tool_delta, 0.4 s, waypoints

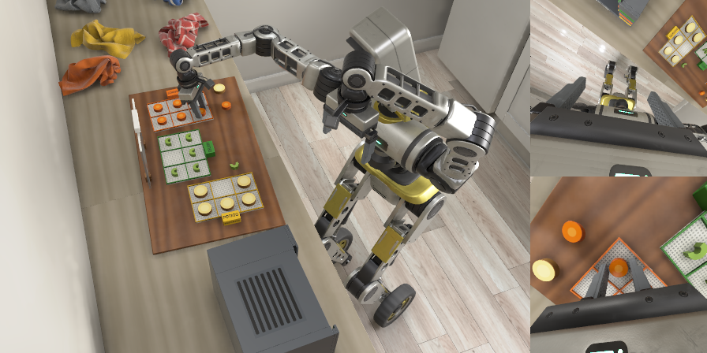R -226 1300 1343, 20 98 -5, -26 1 -96, 37. L 178 901 826, 0 100 0, -64 0 77, 110. Base. Camera 1330, 0 78 63, 100 0 0

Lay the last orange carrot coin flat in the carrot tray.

R512495478500500500500 B500500500
